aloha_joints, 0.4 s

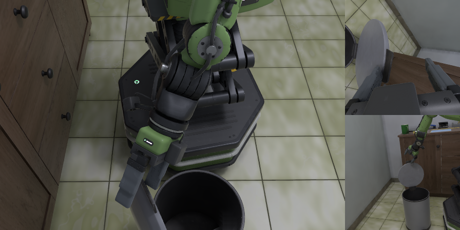R joints 6 65 -16 95 10 -15 -53, 537 -242 643, 48 -48 -73, 52 -52 68, 94. Torso joints 46. Camera 798 -238 1221, -58 12 -81, 21 98 0
[0.104, 1.142, -0.278, 1.658, 0.175, -0.267, -0.932, 1.00, 0.046]

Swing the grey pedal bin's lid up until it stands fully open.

[0.140, 1.157, -0.291, 1.610, 0.140, -0.249, -0.966, 1.00, 0.046]
